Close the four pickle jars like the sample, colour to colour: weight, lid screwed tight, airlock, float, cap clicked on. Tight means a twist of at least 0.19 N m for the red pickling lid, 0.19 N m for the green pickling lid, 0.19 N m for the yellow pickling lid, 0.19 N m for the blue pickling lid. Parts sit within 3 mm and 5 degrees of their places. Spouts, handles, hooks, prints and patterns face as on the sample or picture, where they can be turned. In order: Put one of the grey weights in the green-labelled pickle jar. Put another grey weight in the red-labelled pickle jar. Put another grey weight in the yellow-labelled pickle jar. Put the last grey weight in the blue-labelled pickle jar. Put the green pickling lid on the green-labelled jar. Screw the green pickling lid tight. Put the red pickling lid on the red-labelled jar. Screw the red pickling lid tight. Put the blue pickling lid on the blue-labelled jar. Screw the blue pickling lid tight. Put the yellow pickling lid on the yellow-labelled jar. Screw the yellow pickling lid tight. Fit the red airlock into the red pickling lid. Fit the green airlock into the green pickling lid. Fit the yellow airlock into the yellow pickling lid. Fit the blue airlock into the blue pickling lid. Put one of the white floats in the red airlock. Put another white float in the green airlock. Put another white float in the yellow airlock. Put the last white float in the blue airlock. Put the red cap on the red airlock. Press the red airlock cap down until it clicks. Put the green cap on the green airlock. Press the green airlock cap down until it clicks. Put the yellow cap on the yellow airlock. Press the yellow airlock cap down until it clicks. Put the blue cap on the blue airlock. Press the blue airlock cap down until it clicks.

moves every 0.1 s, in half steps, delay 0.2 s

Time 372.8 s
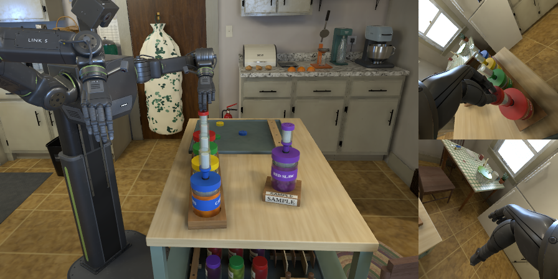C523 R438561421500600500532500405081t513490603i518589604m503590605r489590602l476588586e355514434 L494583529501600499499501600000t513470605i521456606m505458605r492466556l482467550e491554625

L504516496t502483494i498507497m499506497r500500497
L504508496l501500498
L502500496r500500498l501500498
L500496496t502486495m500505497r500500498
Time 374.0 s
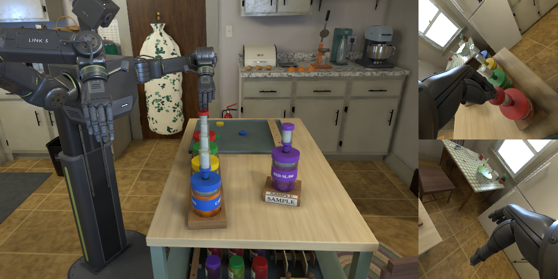C523 R439561421500600500532500405081t513490603i518589604m503590605r489590602l476588586e355514434 L494582529500600500499500600000t513464604i520459605m505460605r492466549l482467544e491554625

L498482502l500500502
L502466506t501497498m499501499r500500501l500500501
L519452526t500504500i501494501m500493501r500500502l500500501
L537450547t500518501i501480502m500480502l501501502
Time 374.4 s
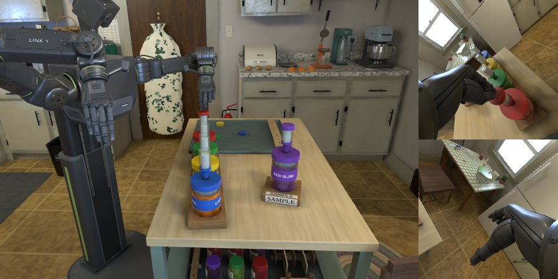C523 R439561421500600500532500405081t513490603i518589604m503590605r489590602l476588586e355514434 L494582529500600500499500600000t513465604i520458605m505459605r492465549l482466544e491554625

L560474571t500526501i501472501m501471501r500501505l501501505
L572508588t500524500i500474499m500476499
L574540600i499484497r500501504l500500503
L571562606
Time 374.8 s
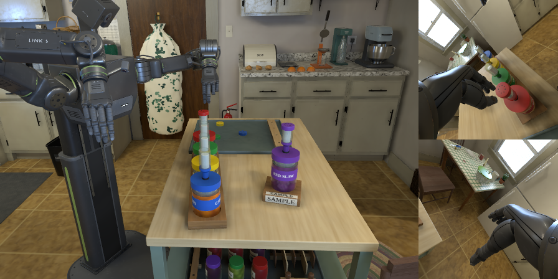C523 R439561421500600500532500405081t513490603i518589604m503590605r489590602l476588586e355514434 L499575534500600500499500600024t513479605i521444608m505441607r492466552l482467547e489553628

L557570613502498498500r500500501
L543574617
L523574623
L507574626
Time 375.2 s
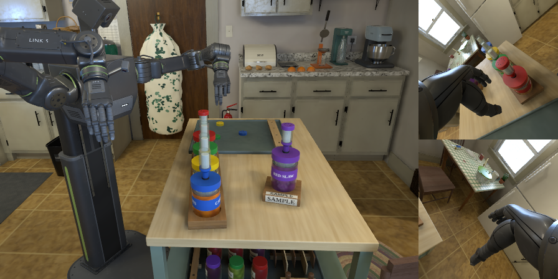C523 R439561421500600500532500405081t513490603i518589604m503590605r489590602l476588586e355514434 L510582549500600499499501600053t513493604i520428606m505428605r492467555l482467550e481555638

L491572626
L479574625e409494558
L471580619e411496550
L469590609
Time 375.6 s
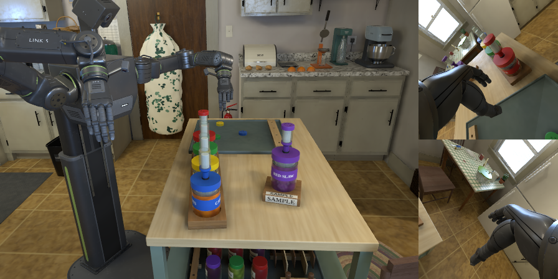C523 R439561421500600500532500405081t513490603i518589604m503590605r489590602l476588586e355514434 L513595570501600499499501600053t513494604i520428606m505428605r492467556l482467550e465554651

L472602593
L476614577
L481622556
L487622538
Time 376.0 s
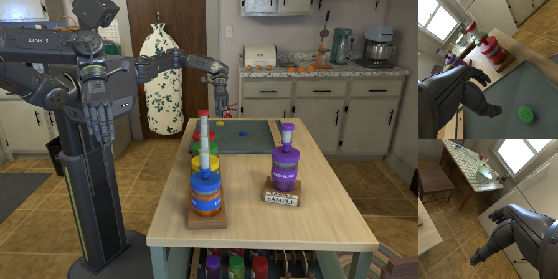C523 R439561421500600500532500405081t513490603i518589604m503590605r489590602l476588586e355514434 L510607585501600500499501600053t513494604i520428606m505428605r492467556l482467550e455554656

L491602522
L494578510
L496548504
hold
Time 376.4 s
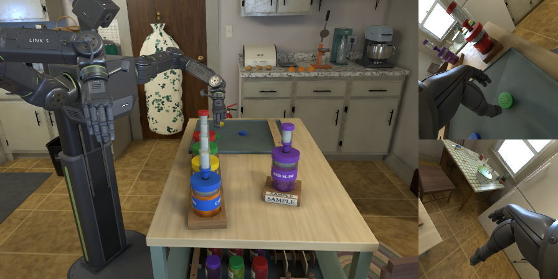C523 R439561421500600500532500405081t513490603i518589604m503590605r489590602l476588586e355514434 L508626592500600500498500600053t513494604i520428606m505428605r492467556l482467550e454554656

hold
hold
hold
hold
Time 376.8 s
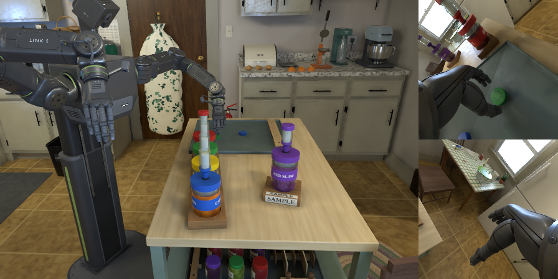C523 R439561421500600500532500405081t513490603i518589604m503590605r489590602l476588586e355514434 L507632593500600500498500600053t513494604i520428606m505428605r492467556l482467550e456555656

hold
L498498498
hold
hold
L498498498
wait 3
L496506502
L496514502
L496522502
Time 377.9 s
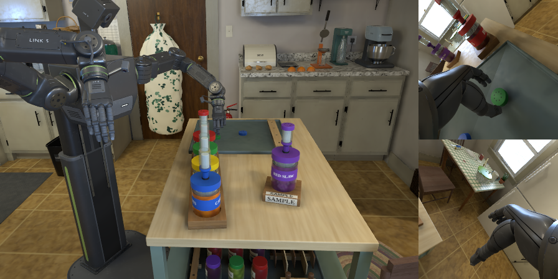C523 R439561421500600500532500405081t513490603i518589604m503590605r489590602l476588586e355514434 L507632592501600500498500600053t513494604i520428606m505428605r492467556l482467550e456555655

L498528502t500496500i500502500m500503500
L498530500t500494500i500504500m500505500
L498528500i500504500m500505500
L498520500t500495500i500505500m500505500
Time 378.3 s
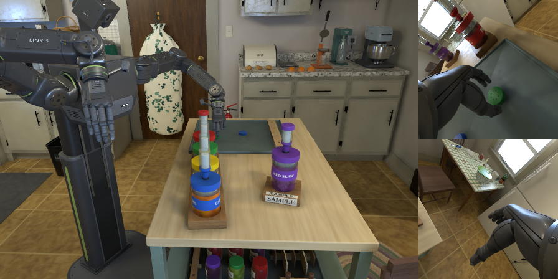C523 R439561421500600500532500405081t513490603i518589604m503590605r489590602l476588586e355514434 L507635593500600500499500600051t513492604i520429605m505429605r492467556l482467550e457555655

Lt500496500i500505500m500505500
Lt500496500i500505500m500505500
Lt500496500i500505500m500505500
Lt500501500i500505500m500502500
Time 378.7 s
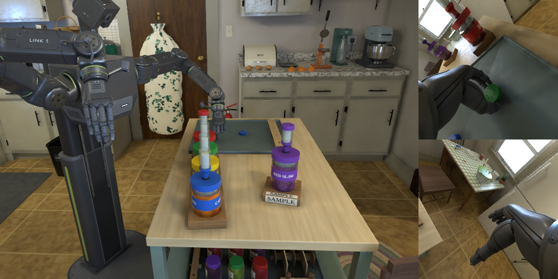C523 R439561421500600500532500405081t513490603i518589604m503590605r489590602l476588586e355514434 L507638593500600500498500600039t513486604i520435606m505435605r492467556l482467550e459556654

Lt500497500i500502500
Lt500490498i500503499m500504498r500499498l500500499
Lt501482497i499505499m500507498r500500497l500500498
L498496500t501485497m500506498l501500498
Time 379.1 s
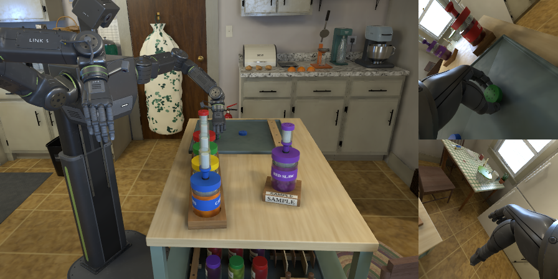C523 R439561421500600500532500405081t513490603i518589604m503590605r489590602l476588586e355514434 L507638593501600500498500600037t513487605i520438606m505437605r492466556l482467550e459556654

L498480498t501485497i499508498m500508498r500500498l501500498
L500460494r500500498l501500498
L507432478r500500498
L515412458t501485497i499508499r500500498l500500498
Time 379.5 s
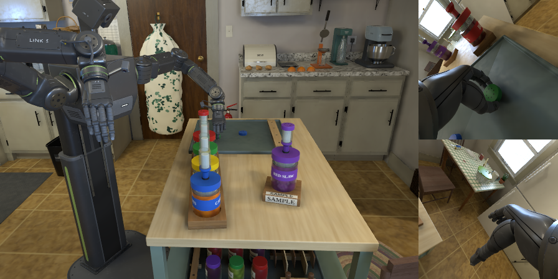C523 R439561421500600500532500405081t513490603i518589604m503590605r489590602l476588586e355514434 L507636593501600500498500600034t513484604i520438605m505438605r492466552l483467547e458556655

L526404429
L536406407500498502500r500500498l500500498
L543414391
L547422381
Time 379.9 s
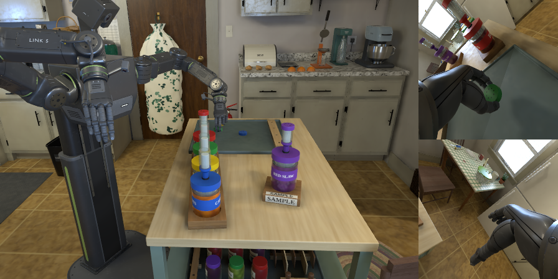C523 R439561421500600500532500405081t513490603i518589604m503590605r489590602l476588586e355514434 L510625586501600500498500600034t513485604i520438605m505438605r492466550l482467546e459555654

L549430375r500499498l500499499
L547436371t501484497m500508498
L543438369t502483497m500509498l500499499e594508420
L537438367r499499499l500499499e590500414
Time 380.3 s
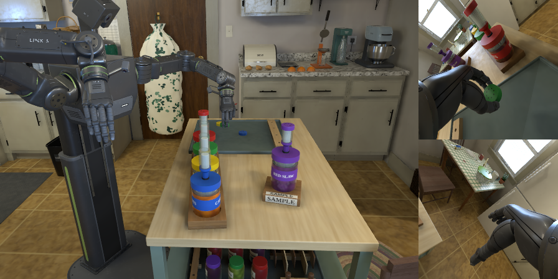C523 R439561421500600500532500405081t513490603i518589604m503590605r489590602l476588586e355514434 L517613568499600501498499600034t513485604i520438605m505438605r492466548l482466544e470557648

L529434365e584492410
L519432366
L505428366
L491426368
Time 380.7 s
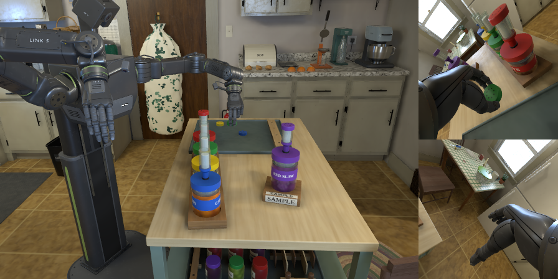C523 R439561421500600500532500405081t513490603i518589604m503590605r489590602l476588586e355513434 L523604548499600500498499600034t513485605i520438605m505438605r491465547l482465543e483558635

L473424373
L455424379
L433424390e532462423
L418424398
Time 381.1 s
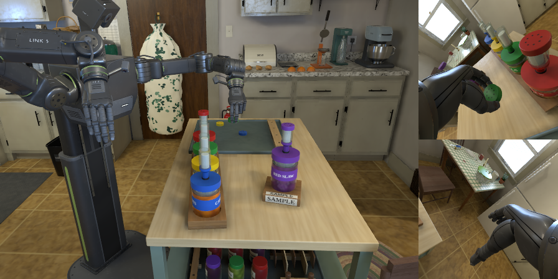C523 R439561421500600500532500405081t513490603i518589604m503590605r489590602l476588586e355514434 L522593528499600501498499600034t513485605i520438605m505438605r491465547l482465543e493556620

L404426406
L398434410
L398454416498500500500
L404476422
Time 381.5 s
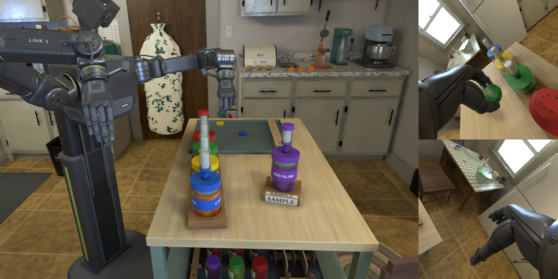C523 R439561421500600500532500405081t513490603i518589604m503590605r489590602l476588586e355514434 L508581510500600501498499600034t513485605i520438605m505438605r491465547l482465543e498548606

L429506444t500483496r500499500
L455524467
L480528488
hold
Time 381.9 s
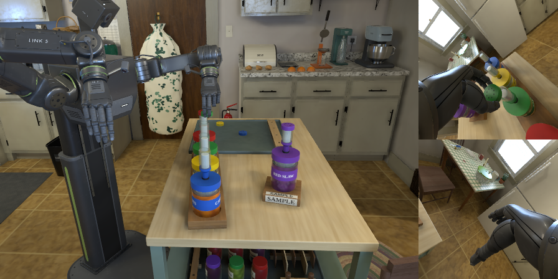C523 R439561421500600500532500405081t513490603i518589604m503590605r489590602l476588586e355514434 L496579500500600501497499600034t513485604i520438605m505438605r491464547l482465543e500546597

hold
hold
hold
hold
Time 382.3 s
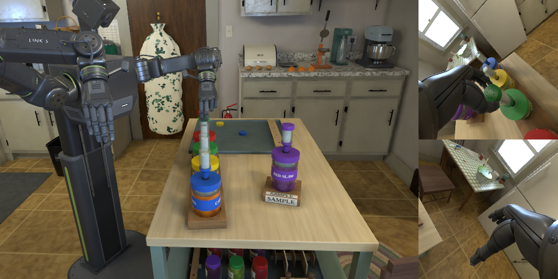C523 R439561421500600500532500405081t513490603i518589604m503590605r489590602l476588586e355514434 L495582500500600500498500600034t513484604i520438605m505438605r491464547l482465543e500547597

hold
hold
L500498504
hold
hold
L498500504
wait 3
L498504500500500496500e500494498
L496510500498500492500
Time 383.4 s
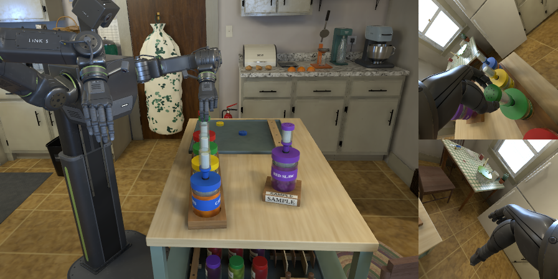C523 R439561421500600500532500405081t513490603i518589604m503590605r489590602l476588586e355514434 L495582500500600500498500600034t513484604i520438605m505438605r491464547l482465543e500547597

L496510498498500492500
L496506500
hold
L498500502500500498500
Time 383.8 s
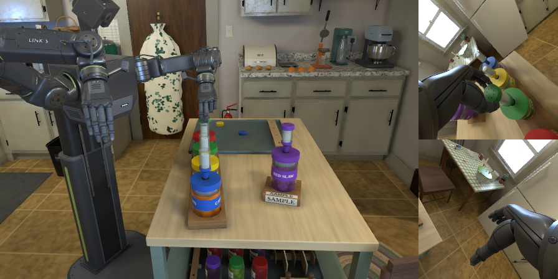C523 R439561421500600500532500405081t513490603i518589604m503590605r489590602l476588586e355514434 L495583500503600499498501600034t513484604i520438605m505438605r491464547l482465543e500547598

hold
hold
hold
hold
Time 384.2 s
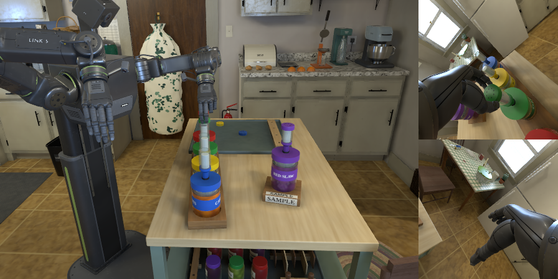C523 R439561421500600500532500405081t513490603i518589604m503590605r489590602l476588586e355514434 L495583500504600499498501600034t513484604i520438605m505438605r491464547l482465543e500547598

L498500502
L498504502
L498508502
L498512502
L498514502
L498512502
L498508502
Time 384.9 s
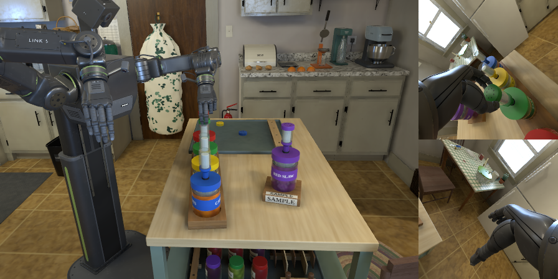C523 R439561421500600500532500405081t513490603i518589604m503590605r489590602l476588586e355514434 L495584500504600499498501600034t513484604i520438605m505438605r491464547l482465543e500547598

hold
hold
L500502502500502500500t502485497m500508498
Lt501493499i500503499m500504499
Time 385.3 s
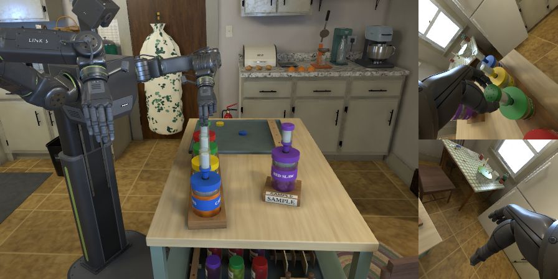C523 R439561421500600500532500405081t513490603i518589604m503590605r489590602l476588586e355514434 L495586500504600499498501600034t513484604i520438605m505438605r491464547l482465543e500548598

Lt500501500i500499500m500499500
L498500502500502500500
Lt500501500i500498500m500498500
Lt500502500i500498500m500498500
L498498502t500504500i500496500m500496500
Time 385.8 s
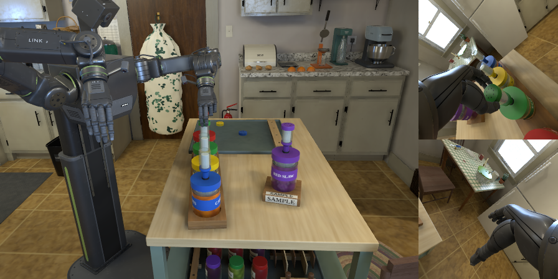C523 R439561421500600500532500405081t513490603i518589604m503590605r489590602l476588586e355514434 L495586500504600499499501600037t513486604i520436605m505436605r491464547l482465543e500548598

L498494502t500505500i500495500m500495500r500500501l500500501
L498484502t500503500r500502505l500502505
L498474502500500502500r500501504l500501503
L500474504500500504500
L500480504502500508500t500496500i500503500m500503500r500500505l501501504
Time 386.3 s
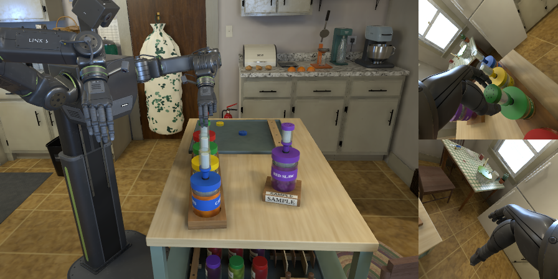C523 R439561421500600500532500405081t513490603i518589604m503590605r489590602l476588586e355514434 L495585500504600499499501600047t513491604i520431605m505431605r491465549l482466544e500548598

Lt500494500i500505500m500505500l501501504
L500492502i500505500m500505500
Lt500496500i500505500m500505500
Lt500496500i500505500m500505500
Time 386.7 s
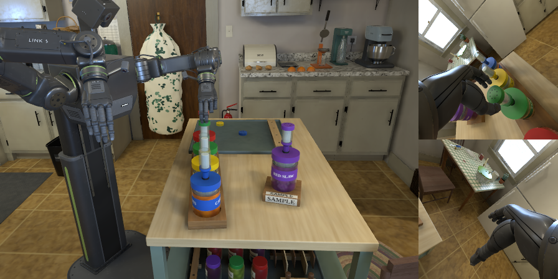C523 R439561421500600500532500405081t513490603i518589604m503590605r489590602l476588586e355514434 L495582500501600500499500600042t513488604i520433605m505433605r491466555l482467549e500547597

Lt500496500i500505500m500505500
Lt500496500i500505500m500505500
Lt500496500i500505500m500505500
Lt500496500i500505500m500505500
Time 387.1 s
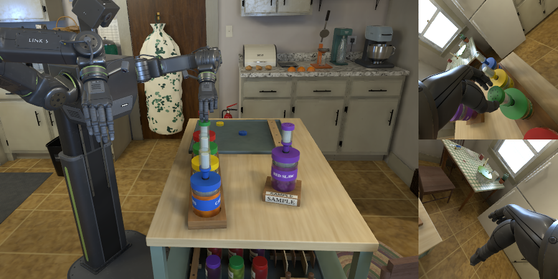C523 R439561421500600500532500405081t513490603i518589604m503590605r489590602l476588586e355514434 L495582500500600500499500600031t513483604i520439605m505439605r491466556l482467550e500547597

Lt500496500i500505500m500506500
Lt500496500i500505500m500506500
Lt500496500i500505500m500506500
L498500502t499496500i500505500m500506500
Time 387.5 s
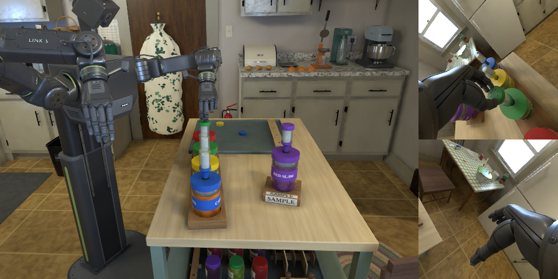C523 R439561421500600500532500405081t513490603i518589604m503590605r489590602l476588586e355514434 L495582500500600500499500600021t513479605i520445605m505445606r491466556l482467550e500547597

L498504502t499495500i500505500m500506500
L498508502t500495500i500505500m500506500
L498514502t500495500i500506500m500506500
L498518502t500495500i500506500
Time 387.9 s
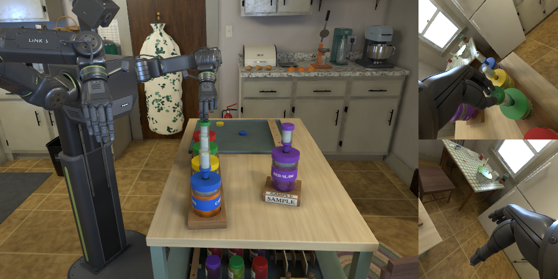C523 R439561421500600500532500405081t513490603i518589604m503590605r489590602l476588586e355514434 L495582500500600500499500600009t512474605i520451605m505453606r491466556l482467550e500547597

L498524502t500495500
L498528504t500494500
L500530502t500494500m500499500
Lt501494498i499502499m500501499r500500499l500500499
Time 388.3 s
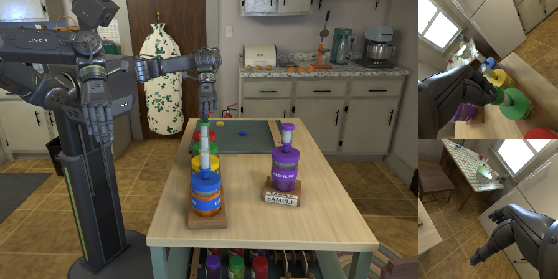C523 R439561421500600500532500405081t513490603i518589604m503590605r489590602l476588586e355513434 L495583500501600500499500600000t512469605i520458606m505459605r491466556l482467550e500548597

L504522500t501494498i499503499r500500498
L502516500t501492497i499504498m500504498l500500498
L502508500t502486495i498506498m499507497r500500498l501500498
L502500500r500500498
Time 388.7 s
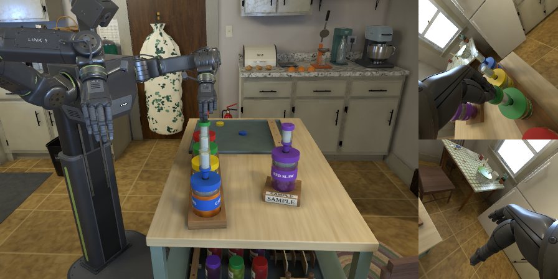C523 R438561421500600500532500405081t513490603i518589604m503590605r489590602l476588586e355513434 L495583500501600500499500600000t512466605i520459605m505458605r491466555l482467550e500548597

L502496500m499506497r500500498l501499498
L500492498t501490496i499504498m500503498r500500498l501500498
Lt501492497r500500498l500500498
L496492502r500500498l500500498
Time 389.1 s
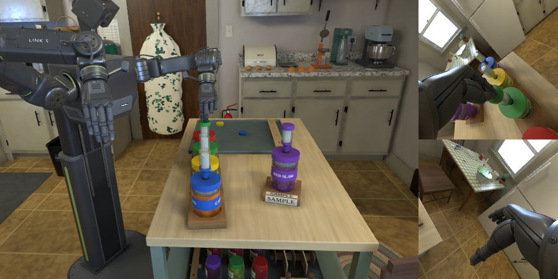C523 R439561421500600500532500405081t513490603i518589604m503590605r489590602l476588586e355514434 L495583500500600501499499600000t512464604i520460605m504460605r492466553l482467548e500548597

Lt502491497r500500498
Li499502499r500499498l500499499
hold
Lt501494498i499500500m500502499l500499499
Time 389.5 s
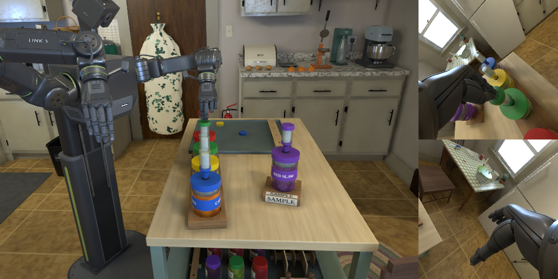C523 R439561421500600500532500405081t513490603i518589604m503590605r489590602l476588586e355514434 L495582500500600500499500600000t512465604i520461604m505459605r492466550l482467545e500548597

Lt501497499i500499501m500501500l500499500
Lr500500502l500500501
Lm500501500l500501502
Lm500501499
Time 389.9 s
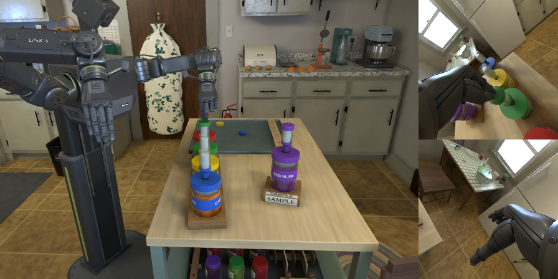C523 R439561421500600500532500405081t513490603i518589604m503590605r489590602l476588586e355514434 L495582500500600500499500600000t512465605i519460605m505459605r492465549l482466544e500547597

Lt501496499m500502499
Li499502499
Lm500502499
L498498500t500501500i500497501m500497500r500500501l501500501
L500496500t499513501i501485502m500485501r500501502
Lt499524500i501477501m501476500r500502503l500500503
L500496502498500500500t500524500i500478500m500476500r500501503l500500503
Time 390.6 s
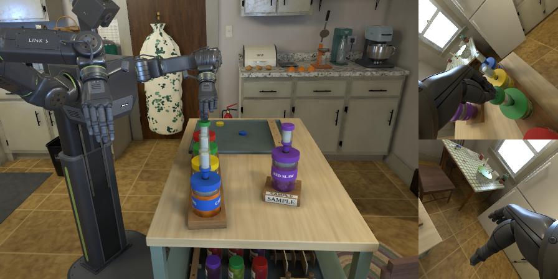C523 R439561421500600500532500405081t513490603i518589604m503590605r489590602l476588586e355514434 L495582500500600500499500600000t513465605i520458605m505458605r492465551l482467546e500547597

Li499483498m500484499l500501502
L498498502l500500501
Lr500500501
hold
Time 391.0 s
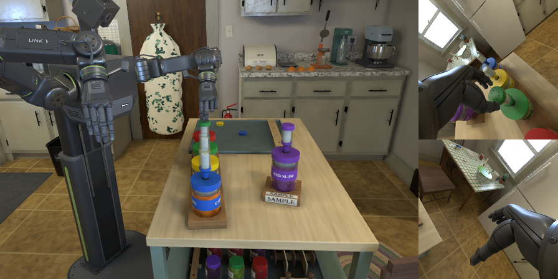C523 R439561421500600500532500405081t513490603i518589604m503590605r489590602l476588586e355514434 L495582500500600500499500600043t512489605i520434606m506433606r492467555l482467549e500547597

hold
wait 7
L498506502e500498496
L498514502t500499500i500502500m500501500
L498524502t500495500i500505500m500505500
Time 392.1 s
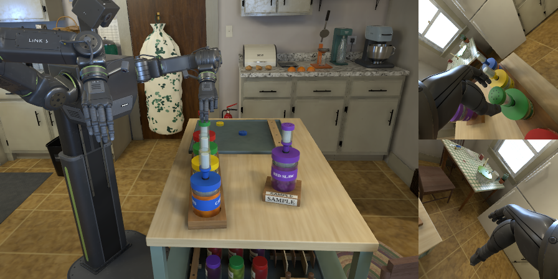C523 R439561421500600500532500405081t513490603i518589604m503590605r489590602l476588586e355514434 L495582500500600500499500600049t512492605i520430605m506430605r492467555l482467550e500548597

L498528502i500505500
L498524502t500495500i500505500m500505500
Lt500496500i500505500m500505500
Lt500496500i500505500m500505500
